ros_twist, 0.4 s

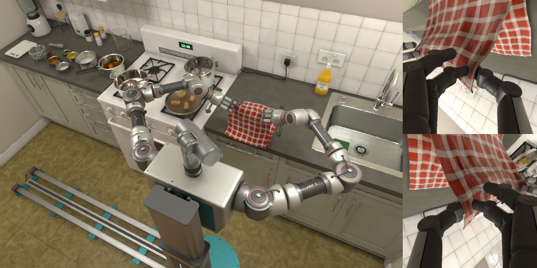R 620 -111 1108, 38 67 -64, -57 71 41, 0, tips 0 -8 144, 23 28 147, 0 8 142, -23 28 147. L 618 98 1109, 39 -67 -64, 56 72 -41, 0, tips 0 8 144, 23 -28 146, 0 -8 142, -23 -28 146. Base. Camera -480 -411 2301, 54 36 -76, 47 -88 -8

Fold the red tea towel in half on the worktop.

right_twist: {linear: {x: 0.125, y: -0.002, z: -0.088}, angular: {x: 0.40, y: 0.56, z: -0.69}}
right_gripper: {position: 0.000}
right_thumb: {thumb_x: 0.000, thumb_y: 0.000, thumb_z: 0.000}
right_index: {index_x: 0.000, index_y: 0.000, index_z: 0.000}
right_middle: {middle_x: 0.000, middle_y: 0.000, middle_z: 0.000}
right_ring: {ring_x: 0.000, ring_y: 0.000, ring_z: 0.000}
left_twist: {linear: {x: 0.126, y: 0.001, z: -0.088}, angular: {x: -0.41, y: 0.56, z: 0.71}}
left_gripper: {position: 0.000}
left_thumb: {thumb_x: 0.000, thumb_y: 0.000, thumb_z: 0.000}
left_index: {index_x: 0.000, index_y: 0.000, index_z: 0.000}
left_middle: {middle_x: 0.000, middle_y: 0.000, middle_z: 0.000}
left_ring: {ring_x: 0.000, ring_y: 0.000, ring_z: 0.000}
cmd_vel: {linear: {x: 0.000, y: 0.000}, angular: {z: 0.000}}
